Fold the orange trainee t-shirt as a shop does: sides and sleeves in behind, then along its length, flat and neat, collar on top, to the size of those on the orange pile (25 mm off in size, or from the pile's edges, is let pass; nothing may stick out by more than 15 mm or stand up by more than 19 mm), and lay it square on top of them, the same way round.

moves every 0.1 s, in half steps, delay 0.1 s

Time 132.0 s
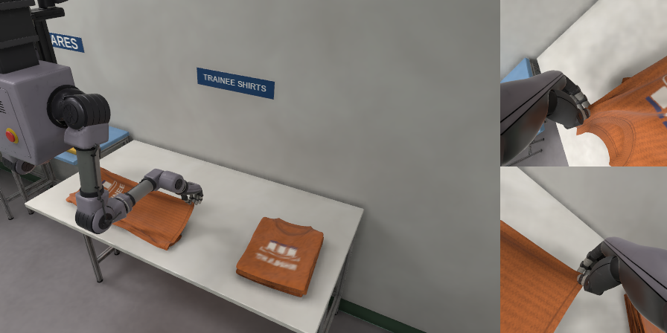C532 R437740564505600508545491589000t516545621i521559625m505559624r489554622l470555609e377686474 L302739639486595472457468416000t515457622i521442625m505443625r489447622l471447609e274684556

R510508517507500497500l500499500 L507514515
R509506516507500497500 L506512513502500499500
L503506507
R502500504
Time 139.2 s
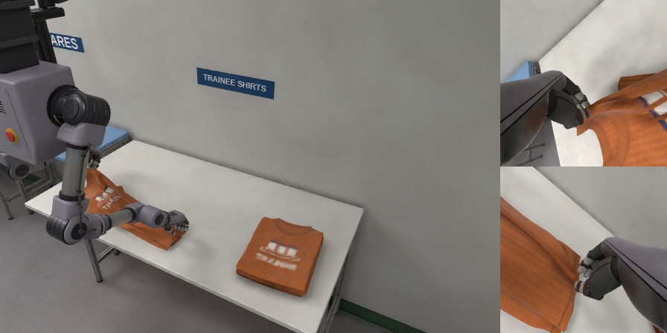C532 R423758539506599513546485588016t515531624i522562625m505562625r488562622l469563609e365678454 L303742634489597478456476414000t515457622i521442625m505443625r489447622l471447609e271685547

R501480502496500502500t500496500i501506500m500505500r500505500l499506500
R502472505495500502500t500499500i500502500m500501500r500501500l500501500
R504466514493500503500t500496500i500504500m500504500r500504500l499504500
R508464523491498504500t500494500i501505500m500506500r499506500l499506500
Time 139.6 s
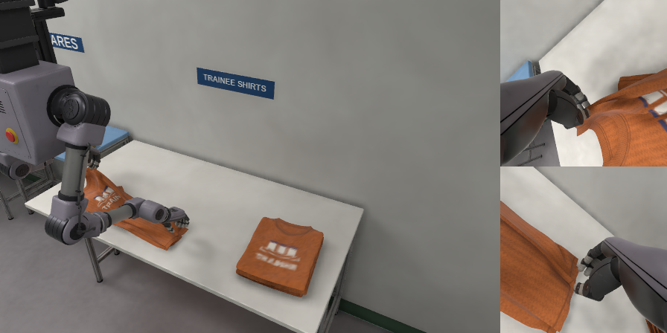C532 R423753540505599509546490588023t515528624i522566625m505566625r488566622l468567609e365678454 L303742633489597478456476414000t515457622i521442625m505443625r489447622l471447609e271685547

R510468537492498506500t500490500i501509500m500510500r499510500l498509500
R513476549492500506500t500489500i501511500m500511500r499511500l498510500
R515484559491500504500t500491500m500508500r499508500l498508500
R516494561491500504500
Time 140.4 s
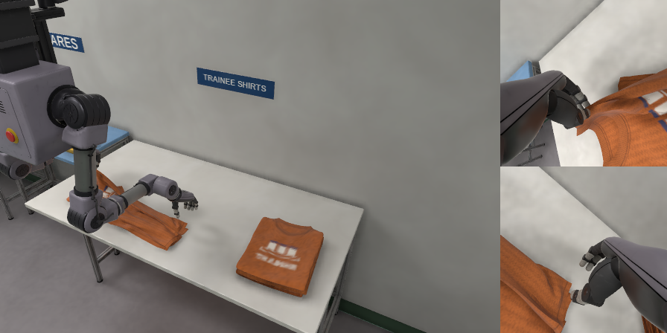C532 R428749560499600499545501589050t515514624i523579625m505579625r486579622l465580609e371685476 L303742634489597479456476414000t515457622i521442625m505443625r489447622l471447609e271685547

R502504510
hold
hold
hold
hold
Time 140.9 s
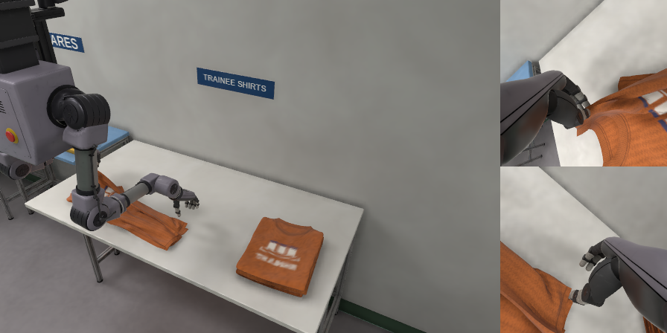C532 R429749562499600500545501589050t515514624i523579625m505579625r486579622l465580609e371685477 L303742634489597478456476414000t515457622i521442625m505443625r489447622l471447609e271685547

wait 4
Rt500502500
R501502502496500502500r500497500l501497500
R502504505491500504500t501508499i500497500m500499500
R501506508487500506500t500502500i500499500r500499500l500499500
R501508508484500507500t500503500i500499500r500499500l500499500
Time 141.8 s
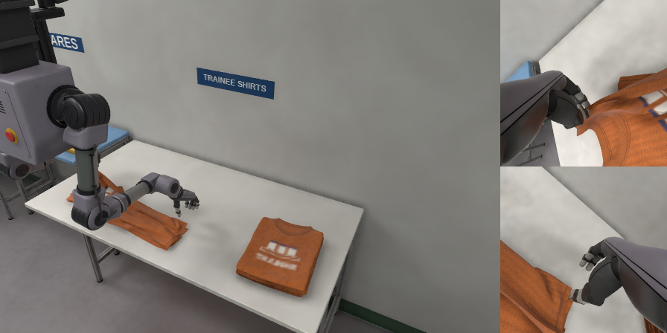C532 R429750562497600495545505589045t515519624i523578625m505579625r487577622l466578609e373686480 L303742634489597479456476414000t515457622i521442625m505443625r489447622l471447609e271685547

R500508509483500510500t500509499i500495500m500497500
R502508510481500511500t500499500i500499500m500498500
R501510508478500510500
R501512508476500511500
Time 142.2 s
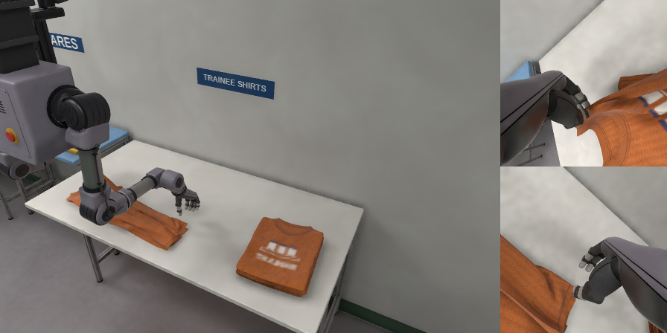C532 R429752563490598481544521587039t515522624i523575625m505576625r487576622l466577609e377687488 L303742634489597479456476414000t515457622i521442625m505443625r489447622l471447609e271685547

R500514509477500512500
R501514508477500512500
R500516504476500511500t500499500
R499516503476500511500
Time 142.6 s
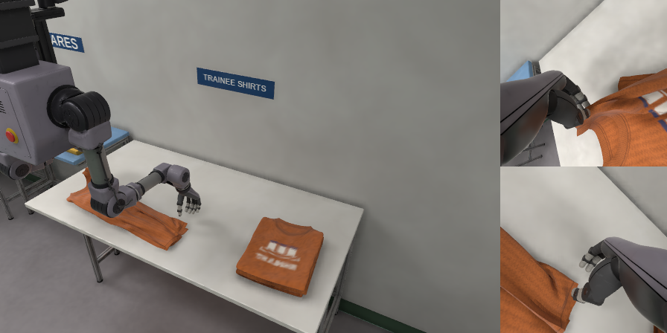C532 R429755564481592465542540582043t515518624i523576625m505576625r487576622l466577609e383686498 L303742634489597479456476414000t515457622i521442625m505443625r489447622l471447609e271685547

R499516503476500511500
R501518502476500511500
R501518502479500512500
R498516501481500511500
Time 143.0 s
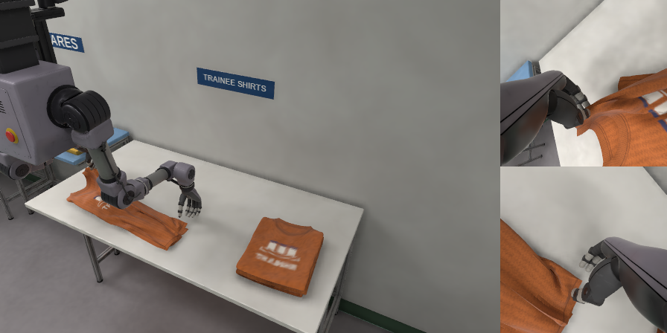C532 R428758564474582450538557573044t515517624i523576625m505576625r487576622l466577609e388684508 L303742634489597479456476414000t515457622i521442625m505443625r489447622l471447609e271685547

R497516499482500508500
R497514499484500507500
R499512498485500507500
R499510498489500505500
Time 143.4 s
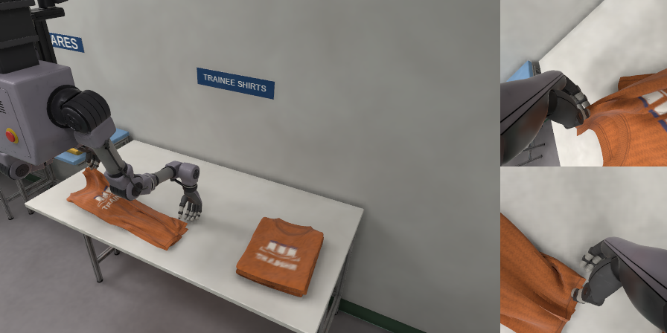C532 R428761563469573439533568565044t515517624i523576625m505576625r487576622l466577609e393681516 L303742634489597479456476414000t515457622i521442625m505443625r489447622l471447609e271685547

R496508491
R492502486498500501500
R490502483
R491500484
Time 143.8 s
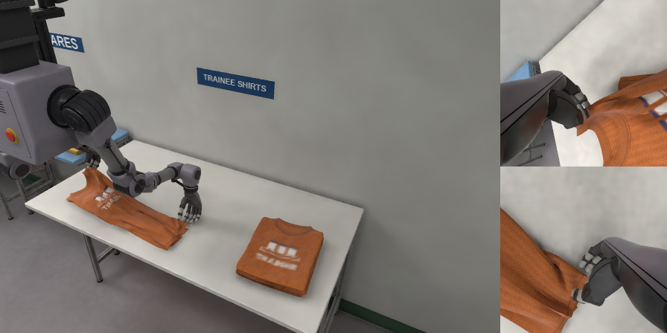C532 R426762561467570436532572562044t515517624i523576625m505576625r487576622l466577609e392682515 L303742633489597478456476414000t515457622i521442625m505443625r489447622l471447609e271685547

R493500485
R493500484
R494500487
R493500490
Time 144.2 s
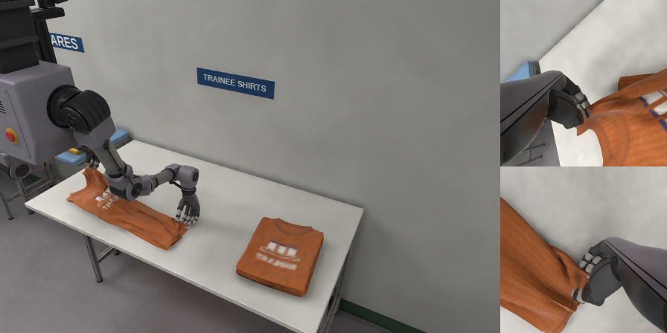C532 R425762558467570436532572562044t515517624i523576625m505576625r487576622l466577609e390683511 L303742634489597478456476414000t515457622i521442625m505443625r489447622l471447609e271685547

R496500495
hold
hold
hold
hold
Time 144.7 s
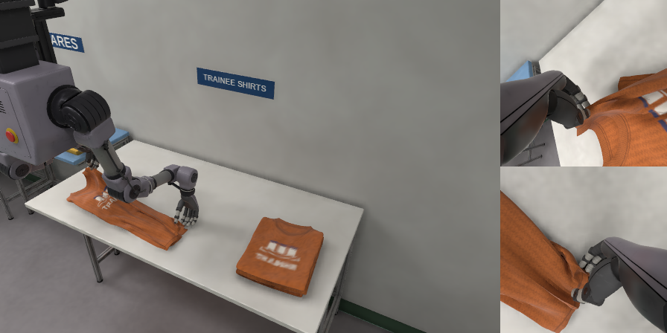C532 R424762557467570436532572562044t515517624i523576625m505576625r487576622l466577609e390683511 L303742634489597478456476414000t515457622i521442625m505443625r489447622l471447609e271685547

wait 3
Rr500497500l501497500
Rt500507499i500497500m500499500r500495500l501495500
R501502502t500501500i500499500r500499500l500499500
Rt500504500i500496500m500496500r500497500l500498500
R502504504t500503500i500496500m500496500r500496500l501496500
R502504504t500504500m500496500
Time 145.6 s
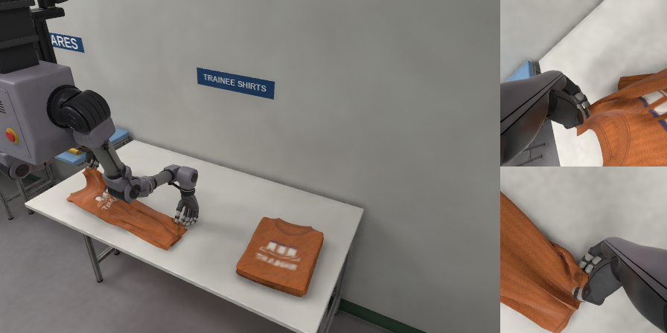C532 R424763557467570436532572562038t515521624i523574625m505573625r487572622l466574609e390683511 L303742634489597478456476414000t515457622i521442625m505443625r489447622l471447609e271685547

R502504504t500503500i500496500m500496500r500495500l501495500
R502504504t500503500i500496500m500496500r500495500l501495500
R502504504t500503500i500496500m500496500
R502504504t500503500i500496500m500496500r500496500l501496500
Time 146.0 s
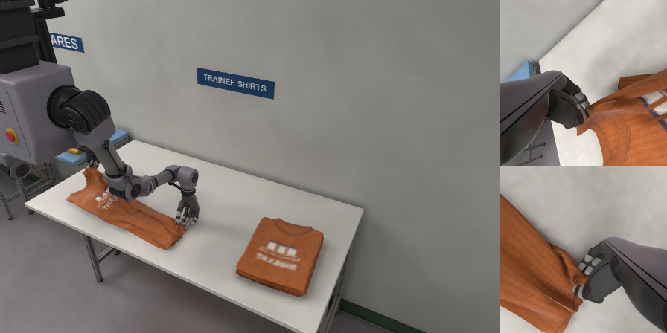C532 R425763558467570436532572562028t515525624i522568625m505568625r488566622l468567609e391683513 L303742634489597478456476414000t515457622i521442625m505443625r489447622l471447609e271685547

R502504504t500503500i500496500m500496500r500496500l501496500
R501504502t500505500i500496500m500496500r500495500l501496500
R501506502t500503500i500496500m500496500l501496500
R502506504t500504500i500496500m500496500r500496500l501496500
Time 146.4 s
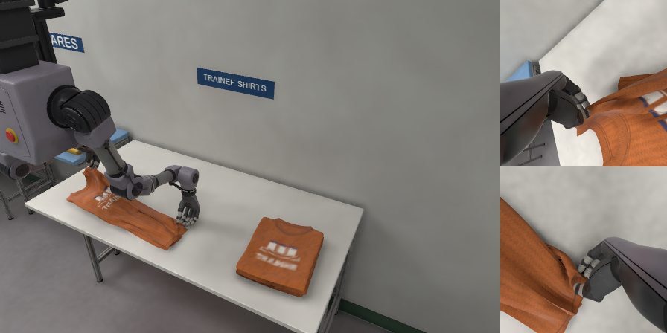C532 R425764559467570436532572562019t515529624i522564625m505562625r488561622l469562609e392682514 L303742634489597479456476414000t515457622i521442625m505443625r489447622l471447609e271685547

R502504504t500503500i500496500m500497501r500497500
R501504502t500504500i500496500m500497501r500496500l501496500
R501502502t500504500i500496500m500497501r500495500l501494500
R501502502t500504500i500495500m500496500r500495500
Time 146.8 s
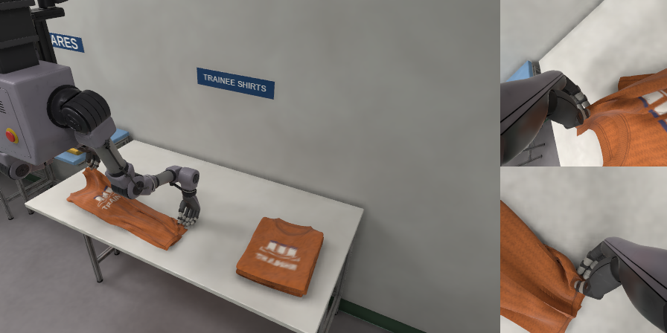C532 R425765559467570436532572562010t515533624i521559625m505557625r488557622l470558610e392682515 L303742634489597479456476414000t515457622i521442625m505443625r489447622l471447609e271685547

R501502502t500504500i500495500m500495500r500495500l501494500
Rt500504500i500495500m500495500r500495500l501494500
Rt500504500i500495500m500495500r500495500
Rt500504500i500495500m500495500r500496500
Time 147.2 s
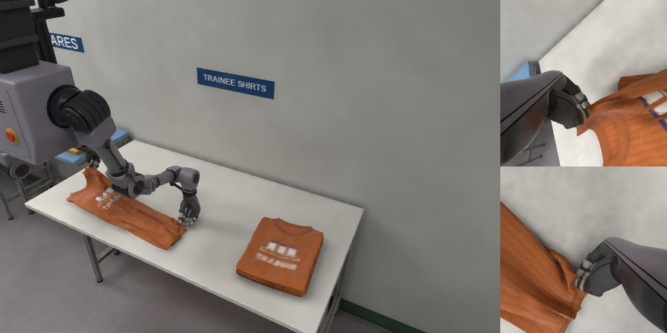C532 R426765560467570436532572562000t515537624i521554626m505552626r489550622l471550610e392682515 L303742634489597478456476414000t515457622i521442625m505443625r489447622l471447609e271685547

Rt500505500i499494499m500495500
Rt500507499i499494498
Rt501510497i499493498m500497498
Rt502522492i499487495m500493496
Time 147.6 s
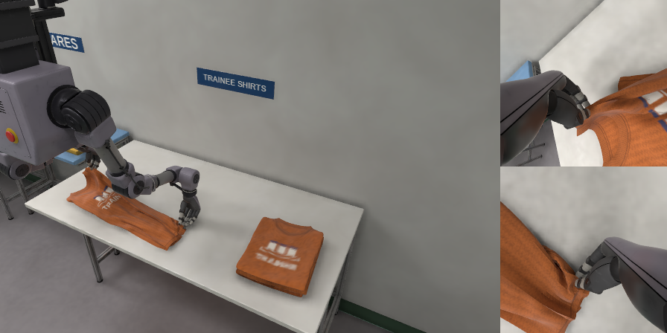C532 R426765560467570436532572562000t515537626i521552626m505548626r489547622l472549610e392682515 L303742634489597478456476414000t515457622i521442625m505443625r489447622l471447609e271685547

Rt504532485i498481492m500491495
Rt504535483i498479491m500490495
hold
hold
R502500504501500502500t505536483
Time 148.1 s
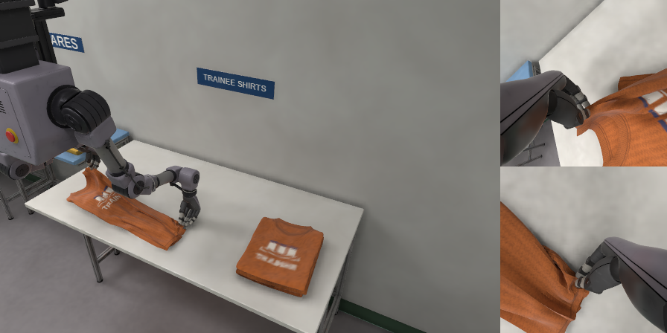C532 R426765560467570436532572562000t515537625i521551626m505547626r489547622l472549610e392682515 L303742634489597478456476414000t515457622i521442625m505443625r489447622l471447609e271685547

R503500507503500501500
R507498510507500497500
R506494513511500495500
R505490511515500493500
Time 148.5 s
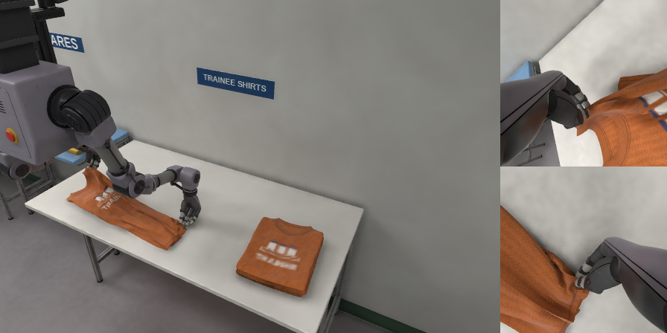C532 R427765561468572439533569564000t515537625i521551626m505547626r489547622l472549610e392682514 L303742634489597479456476414000t515457622i521442625m505443625r489447622l471447609e271685547

R505486511517500490500
R503482507519500489500
R502480504522500490500
R499480498522500490500
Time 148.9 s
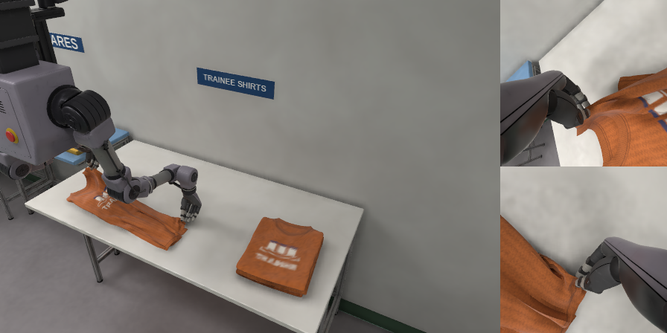C532 R428762564474582449537557573000t515537625i521551626m505547626r489547622l472549610e388684506 L303742634489597478456476414000t515457622i521442625m505443625r489447622l471447609e271685547

R497482493519500489500
R496484491517500490500
R495488489516500493500
R497492493511500495500
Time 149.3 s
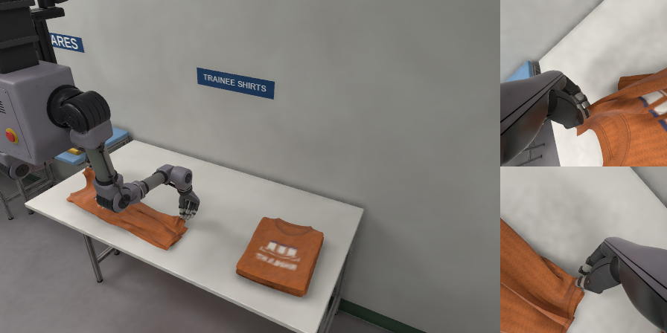C532 R427759563480590462541543580000t515537625i521551626m505547626r489547622l472549610e382686497 L302742634489597478456476414000t515457622i521442625m505443625r489447622l471447609e271685547

R498498496505500498500
R500500500
hold
hold
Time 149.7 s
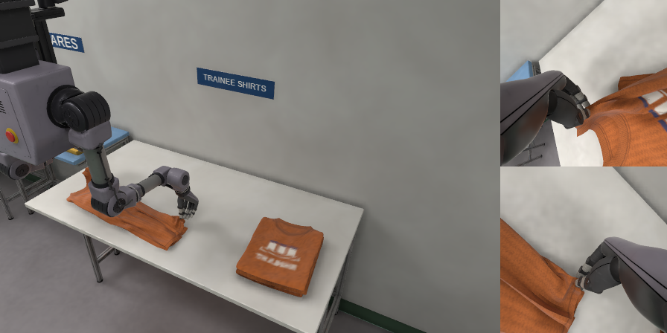C532 R427758562482592466542539582000t515537625i521551626m505547626r489547622l472549610e381686495 L303742634489597478456476414000t515457622i521442625m505443625r489447622l471447609e271685547

hold
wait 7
R494494496495500502500t505535484
R489488490489500505500t503528489i499485494m500495497r500501500l500501500
R488488488487500506500t501512496i500497499m500503499r500505500l499503499
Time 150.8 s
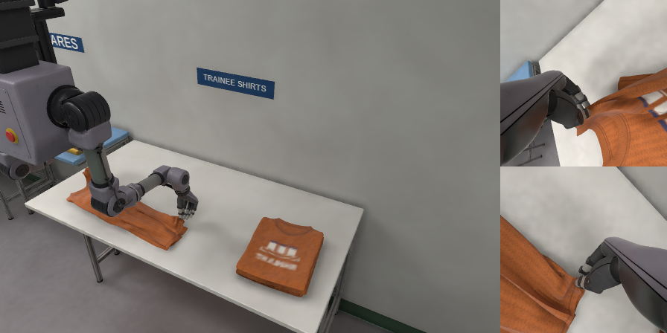C532 R426757561480590462541543580000t515537625i521551626m505547626r489547622l472549610e380686496 L303742634489597478456476414000t515457622i521442625m505443625r489447622l471447609e271685547

R492492486487500506500t500506499i500500499m500504500r500504500l499504500
R492494486489500505500t501502499i500503499m500507500r499506500l499507500
R492494486489500505500t501505499i500501499m500503500r500502500l499503500
R492496486488500508500t501501498i501508499m500505499r500504500l499504500
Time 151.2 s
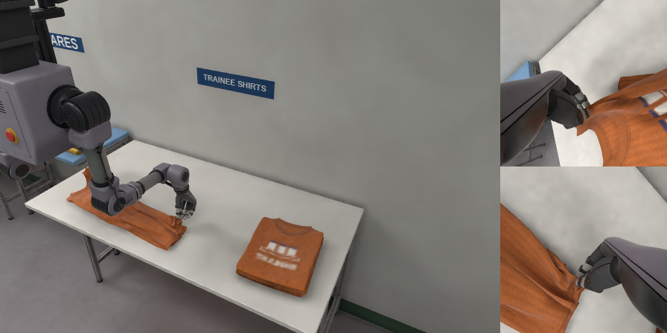C532 R424755558477586454539551576000t515539625i521554626m505553626r489553622l470554609e380686497 L303742634489597478456476414000t515457622i521442625m505443625r489447622l471447609e271685547

R495500489488500508500t501502499i500502498m500501500r500501500l500501500
R496504491t501497499i500504498m500503500r500504500l499504500
R497506493t500493500i500504499m500506500r499506500l499506500
R498512495t499489500i501507501m500509500r499508500
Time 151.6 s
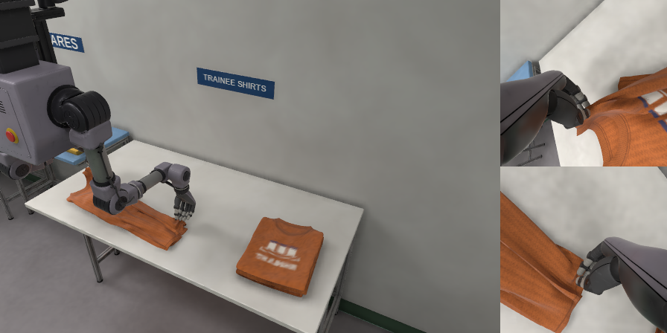C532 R422756556474583450538556574005t516538624i522559624m505557625r488557622l470558609e381686498 L303742634489597478456476414000t515457622i521442625m505443625r489447622l471447609e271685547

R499516498t499488501i501509502m500511500r499508500l499507500
R500518500t500488500i501510501m500511500r499509500l498508500
R501518502t500488500i501511500m500511500r499509500l498510501
R500518500t500488500i501511500m500511500r499510500l498512501
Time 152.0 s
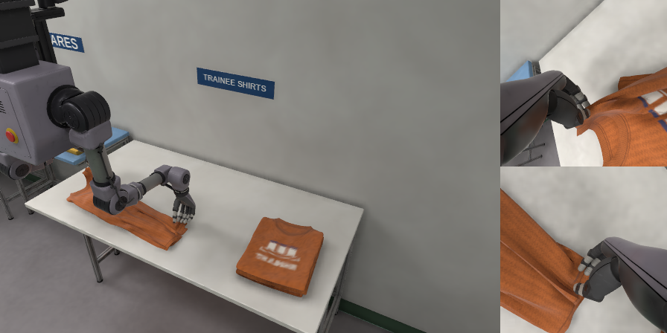C532 R422759555474582450537557573032t515524624i523570625m505571625r487568622l468568609e382686498 L303742634489597478456476414000t515457622i521442625m505443625r489447622l471447609e271685547

R501514502r499511500l498511500
hold
hold
Rr500501500
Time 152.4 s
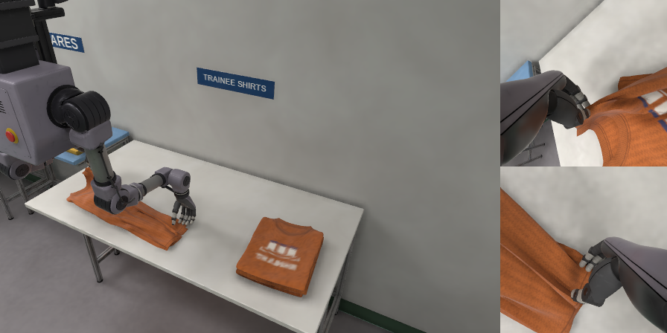C532 R422761555474583450538556573048t515515624i523578625m505578625r486579622l465579610e382686499 L303742634489597478456476414000t515457622i521442625m505443625r489447622l471447609e271685547

hold
hold
R500502500
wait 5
R500502500
hold
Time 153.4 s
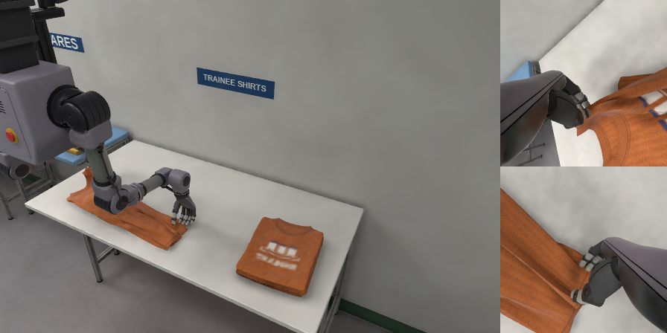C532 R422761555474583450538556574048t515515624i523578625m505578625r486579622l465579609e382686498 L303742634489597478456476414000t515457622i521442625m505443625r489447622l471447609e271685547

hold
hold
R500502500
R500504500
R500506500
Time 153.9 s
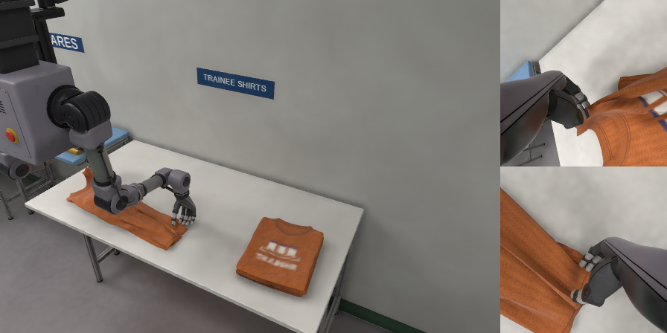C532 R422762555474583450538556574048t515515624i523578625m505578625r486579622l465579609e382686499 L303742634489597478456476414000t515457622i521442625m505443625r489447622l471447609e271685547

hold
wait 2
R500502500
hold
R503500501
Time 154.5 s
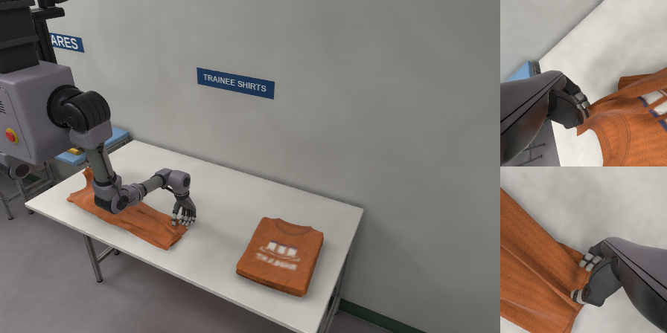C532 R422763555474583450538556574048t515515624i523578625m505578625r486579622l465579609e382686499 L303742634489597478456476414000t515457622i521442625m505443625r489447622l471447609e271685547

R504500505
R506502508i500501500
R509502511
R513502514
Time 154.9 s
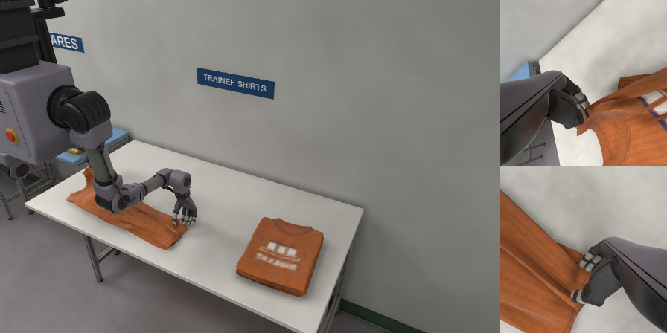C532 R423763557474582450537557573048t515515624i523577625m505578625r486579622l465579609e384686500 L303742634489597479456476414000t515457622i521442625m505443625r489447622l471447609e271685547

R514502518
R514502518i500502500m500501500
R513500518
R513502518
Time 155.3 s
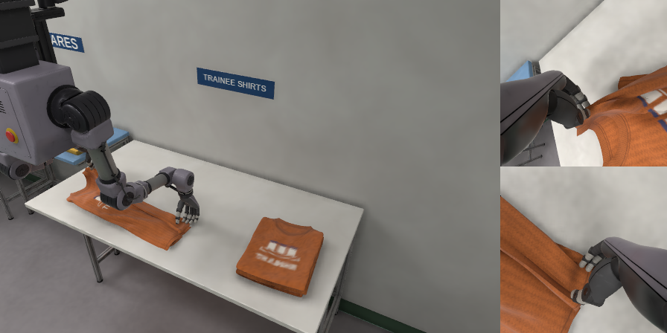C532 R427763560474582450538557573047t515515624i523577625m505578625r486579622l465579609e387685504 L303742634489597479456476414000t515457622i521442625m505443625r489447622l471447609e271685547

R515502519i500503501
R514500518m500502501
R514502518i500504501
R512502517
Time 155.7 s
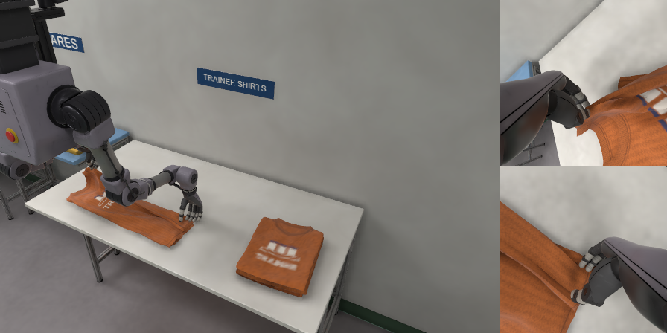C532 R430763564474583450537556574047t515515624i523577626m505578625r486579622l465579609e390684509 L303742634489597479456476414000t515457622i521442625m505443625r489447622l471447609e271685547

R510502513i500505500
hold
R503502501i501506500m500503501
hold
